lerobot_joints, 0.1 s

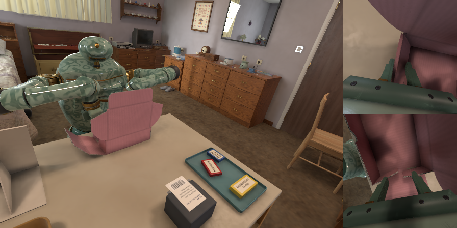R joints 122 41 -81 111 -115 112 -53, 535 -133 81, 4 15 -99, 100 -3 4, 59. L joints 135 30 -102 122 -129 95 -116, 550 88 52, 43 -2 -90, -2 -100 1, 29. Torso joints 92. Base. Camera 1230 -380 550, -64 63 -45, 65 75 13
{"right_j1.pos": 121.6, "right_j2.pos": 40.7, "right_j3.pos": -81.2, "right_j4.pos": 111.0, "right_j5.pos": -115.0, "right_j6.pos": 112.4, "right_j7.pos": -53.4, "right_grip.pos": 53, "left_j1.pos": 134.8, "left_j2.pos": 30.4, "left_j3.pos": -101.9, "left_j4.pos": 122.5, "left_j5.pos": -129.1, "left_j6.pos": 95.0, "left_j7.pos": -115.9, "left_grip.pos": 26, "t1.pos": 91.8, "forward.pos": 0.0, "left.pos": 0.0, "turn_left.pos": 0.0}

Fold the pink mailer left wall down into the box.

{"right_j1.pos": 121.1, "right_j2.pos": 40.6, "right_j3.pos": -81.6, "right_j4.pos": 110.7, "right_j5.pos": -115.2, "right_j6.pos": 112.1, "right_j7.pos": -53.6, "right_grip.pos": 54, "left_j1.pos": 133.3, "left_j2.pos": 29.9, "left_j3.pos": -105.1, "left_j4.pos": 125.6, "left_j5.pos": -136.5, "left_j6.pos": 94.1, "left_j7.pos": -110.6, "left_grip.pos": 26, "t1.pos": 91.3, "forward.pos": 0.0, "left.pos": 0.1, "turn_left.pos": 0.0}
